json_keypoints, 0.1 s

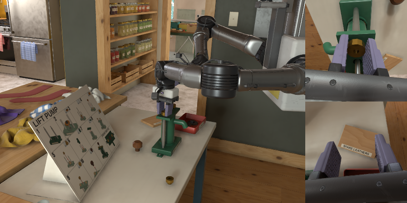R 494 -213 213, 75 -25 -62, -32 -95 0, 57. L 533 109 179, 0 0 -100, 84 -54 0, 27. Base. Camera 534 1226 617, 4 -94 -33, -100 -5 3
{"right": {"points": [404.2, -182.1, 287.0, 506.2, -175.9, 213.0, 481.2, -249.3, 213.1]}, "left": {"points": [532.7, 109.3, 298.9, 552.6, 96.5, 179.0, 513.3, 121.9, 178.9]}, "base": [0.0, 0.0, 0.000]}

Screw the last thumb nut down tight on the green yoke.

{"right": {"points": [404.1, -182.4, 286.7, 506.1, -176.3, 212.8, 481.1, -249.6, 212.9]}, "left": {"points": [532.7, 109.5, 299.0, 537.3, 100.3, 179.0, 528.5, 118.3, 179.0]}, "base": [-0.1, 0.0, 0.000]}
